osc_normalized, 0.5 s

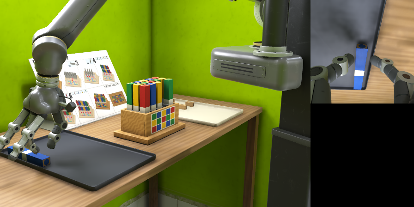R 367 590 68, 11 10 -99, -41 91 4, 32, tips 0 -29 176, 30 124 158, 0 27 178, -30 124 157. Base. Camera -644 863 433, 82 -53 -24, -54 -84 0

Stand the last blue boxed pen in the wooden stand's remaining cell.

[0.022, -0.056, -0.120, 0.000, 0.000, 0.000, 0.59, 0.000, -0.020, 0.004, 0.000, 0.014, -0.007, 0.000, 0.021, 0.010, 0.000, 0.010, -0.007, 0.000, 0.000, 0.000]
